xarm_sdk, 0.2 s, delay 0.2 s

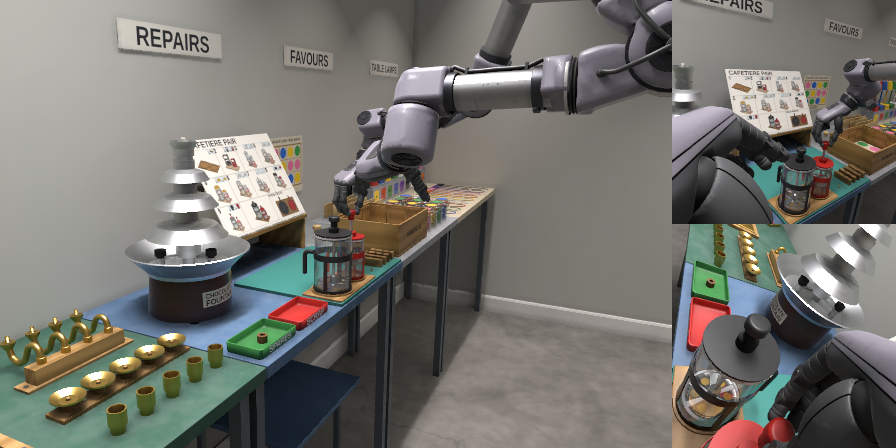R 479 -327 209, -3 2 -100, 57 82 -1, 15, tips 15 30 124, 22 60 125, 5 60 124, -12 43 56, -28 40 51. L 200 82 362, -7 -73 -68, -92 32 -25, 96, tips 15 11 123, 25 -100 126, 5 -105 125, -16 -104 122, -39 -101 104. Base. Camera -123 1003 513, 43 -88 -23, -90 -44 1
right.set_servo_cartesian([479.4, -327.2, 208.6, -179.7, -2.1, 145.1])
right.set_gripper_position(130)
right.move_thumb(14.6, 30.3, 124.3)
right.move_index(21.6, 59.9, 125.1)
right.move_middle(5.0, 60.2, 124.4)
right.move_ring(-11.8, 42.6, 55.6)
right.move_little(-27.7, 40.0, 50.9)
left.set_servo_cartesian([200.2, 82.4, 361.8, -159.8, -43.5, -123.2])
left.set_gripper_position(850)
left.move_thumb(14.5, 10.5, 123.1)
left.move_index(25.4, -100.2, 126.1)
left.move_middle(5.0, -104.6, 124.9)
left.move_ring(-15.9, -103.9, 121.8)
left.move_little(-39.5, -100.9, 103.8)
base.move(0.0, 0.0, 0.0)

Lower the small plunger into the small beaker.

right.set_servo_cartesian([479.3, -327.0, 178.2, -179.6, -1.9, 145.1])
right.set_gripper_position(0)
right.move_thumb(21.3, 72.3, 103.3)
right.move_index(19.7, 35.9, 113.4)
right.move_middle(5.0, 42.2, 115.4)
right.move_ring(-11.6, 42.7, 55.5)
right.move_little(-27.3, 39.4, 51.4)
left.set_servo_cartesian([200.3, 82.4, 361.9, -160.0, -43.5, -123.1])
left.move_thumb(14.7, 10.2, 123.7)
left.move_index(25.6, -104.1, 124.5)
left.move_middle(5.0, -104.6, 124.8)
left.move_ring(-15.7, -103.5, 121.7)
left.move_little(-39.1, -100.4, 103.6)
base.move(-0.1, 0.0, 0.0)
